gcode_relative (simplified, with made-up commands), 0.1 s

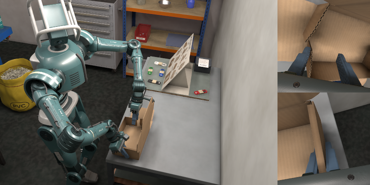R 447 -198 25, 53 -4 -85, -5 -100 2, 9. L 435 13 76, 1 -31 -95, -2 -95 31, 54. Base. Camera 673 -1051 1174, -16 76 -63, 97 23 3

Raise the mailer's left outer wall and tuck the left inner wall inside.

T1 G91 G1 X0.0 Y0.0 Z0.0 A0.0 B0.0 C0.0 S0.0
T2 G91 G1 X0.5 Y-0.2 Z-3.5 A3.9 B-1.4 C0.2 S52.6
